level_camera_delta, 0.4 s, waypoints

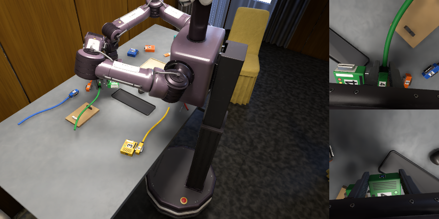R -243 833 1036, 1 99 -12, 100 0 8, 59. L -304 819 951, 0 100 5, -100 0 -8, 18. Base. Camera 930, 4 71 70, 100 -6 0

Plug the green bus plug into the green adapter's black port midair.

R500500500500500500490 L510500499499498500482 B500500500
